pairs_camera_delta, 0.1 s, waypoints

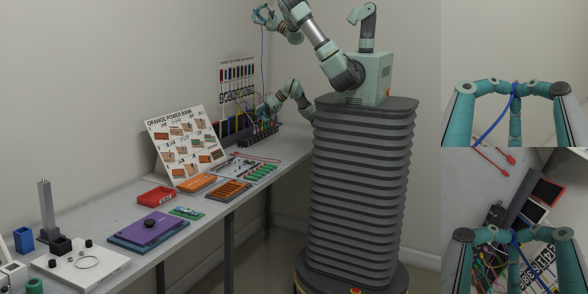R 197 -156 2188, -63 57 53, -59 -79 16, 10, tips 0 -13 130, 12 5 130, -12 5 130. L 167 -647 2051, -76 -55 34, 36 -80 -48, 10, tips 0 9 131, 13 -6 132, -14 -6 132. Base. Camera 679, 0 -96 -29

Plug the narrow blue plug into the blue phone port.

R: grip=-10 thumb thumb_x=+0 thumb_y=-1 thumb_z=+1 index index_x=-3 index_y=+1 index_z=+0 middle middle_x=+3 middle_y=+0 middle_z=-1 | L: position x=+0 y=+0 z=-1 rotation rx=+0.2 ry=+0.7 rz=-0.3 grip=-4 thumb thumb_x=+0 thumb_y=-4 thumb_z=-1 index index_x=-27 index_y=+9 index_z=-28 middle middle_x=+27 middle_y=+8 middle_z=-25 | base forward=+0 left=+0 turn_left=+0.0
